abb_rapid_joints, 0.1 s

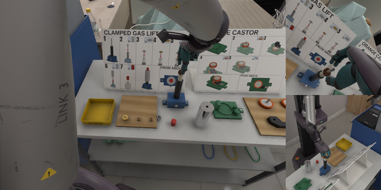R joints 16 28 -7 97 52 33 -76, 591 -118 230, 2 1 -100, 96 28 2, 35, tips 15 22 124, 24 72 126, 7 72 125, -10 40 66, -21 39 60. Torso joints 673. Camera 111 -148 594, 61 25 -75, 34 -94 -3
MoveAbsJ [16.4,28.4,-6.8,96.9,51.7,33.5,-76.4], vmax, fine, tool0;
g_MoveTo 35.1;
Set_thumb [15.1,21.5,124.5];
Set_index [23.8,71.7,125.5];
Set_middle [6.6,71.6,125.3];
Set_ring [-9.6,40.0,65.9];
Set_little [-21.4,39.0,59.8];
Set_torso [672.7];

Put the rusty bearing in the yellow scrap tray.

MoveAbsJ [18.0,30.3,-4.7,98.0,54.5,30.9,-80.2], vmax, fine, tool0;
g_MoveTo 35.4;
Set_thumb [15.2,22.0,124.4];
Set_index [23.8,71.6,125.4];
Set_middle [6.6,71.7,125.2];
Set_ring [-9.7,40.0,65.9];
Set_little [-21.2,39.0,59.9];
